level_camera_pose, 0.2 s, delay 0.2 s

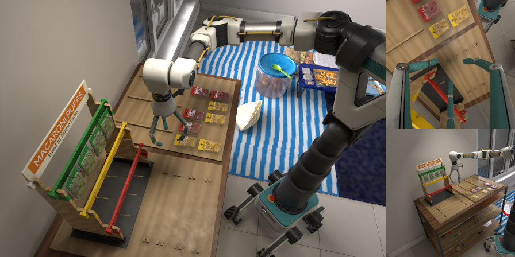R -58 788 581, 7 100 -2, 31 -4 -95, 74, tips 0 -43 200, 37 22 200, -38 22 199. Base. Camera 1020, 3 79 62, 100 -4 0
R485697395507600498531496405074t500500500i500500500m500500500 B500500500

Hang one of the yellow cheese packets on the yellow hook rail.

R496712414541591490526478406075
